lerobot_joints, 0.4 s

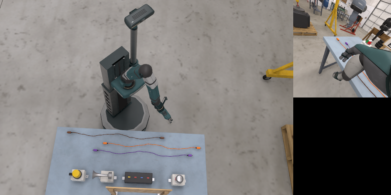R joints -6 24 141 -27 24, 495 76 966, 10 26 -96, 97 -22 5, 50, tips 15 15 124, 24 79 125, 7 79 125. Torso joints 709. Base. Camera 850 -679 3116, -26 32 -91, 69 72 5
{"j1.pos": -6.3, "j2.pos": 23.7, "j3.pos": 140.8, "j4.pos": -26.9, "j5.pos": 24.1, "grip.pos": 52, "thumb_x.pos": 15.3, "thumb_y.pos": 14.6, "thumb_z.pos": 124.1, "index_x.pos": 23.6, "index_y.pos": 78.9, "index_z.pos": 125.5, "middle_x.pos": 6.6, "middle_y.pos": 79.5, "middle_z.pos": 124.9, "t1.pos": 709.1, "forward.pos": 0.0, "left.pos": 0.0, "turn_left.pos": 0.0}

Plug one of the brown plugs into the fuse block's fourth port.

{"j1.pos": -6.3, "j2.pos": 23.6, "j3.pos": 141.1, "j4.pos": -27.2, "j5.pos": 24.1, "grip.pos": 52, "thumb_x.pos": 15.4, "thumb_y.pos": 14.6, "thumb_z.pos": 124.1, "index_x.pos": 23.6, "index_y.pos": 79.1, "index_z.pos": 125.5, "middle_x.pos": 6.6, "middle_y.pos": 79.6, "middle_z.pos": 124.9, "t1.pos": 709.1, "forward.pos": 63.2, "left.pos": -4.5, "turn_left.pos": -8.4}
